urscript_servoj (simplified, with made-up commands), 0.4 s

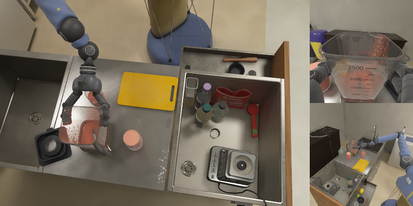R joints 71 122 -78 127 -24 -41 -153, 508 -893 1087, 70 -62 -35, -66 -75 0, 126, tips 0 -76 176, 15 73 178, -15 71 178. Torso joints 602. Camera 913 -792 2041, -30 15 -94, 60 80 -6
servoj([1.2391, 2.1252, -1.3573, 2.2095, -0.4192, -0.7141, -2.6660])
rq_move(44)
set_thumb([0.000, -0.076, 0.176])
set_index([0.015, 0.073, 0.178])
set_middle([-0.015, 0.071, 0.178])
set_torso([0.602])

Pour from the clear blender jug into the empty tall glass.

servoj([1.2472, 2.1363, -1.3915, 2.2179, -0.3596, -0.7192, -2.6896])
rq_move(69)
set_thumb([0.000, -0.042, 0.178])
set_index([0.015, 0.044, 0.180])
set_middle([-0.015, 0.042, 0.179])
